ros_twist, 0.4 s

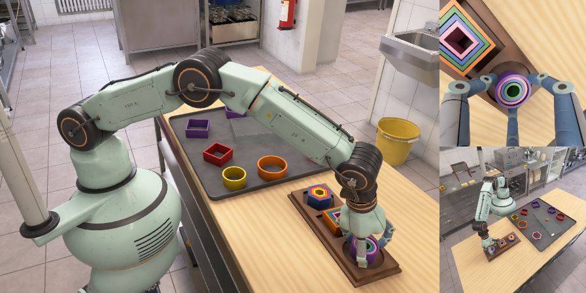R -680 -286 42, -16 -22 -96, -98 15 12, 59, tips 0 -38 146, 32 19 147, -32 18 146. Base. Camera -838 340 705, 58 -59 -56, -72 -70 -1

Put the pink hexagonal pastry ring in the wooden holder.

twist: {linear: {x: 0.000, y: 0.000, z: 0.000}, angular: {x: 0.00, y: 0.00, z: 0.00}}
gripper: {position: 0.071}
thumb: {thumb_x: 0.000, thumb_y: -0.012, thumb_z: 0.000}
index: {index_x: 0.012, index_y: 0.005, index_z: 0.000}
middle: {middle_x: -0.014, middle_y: 0.007, middle_z: 0.000}
cmd_vel: {linear: {x: 0.000, y: 0.000}, angular: {z: 0.000}}
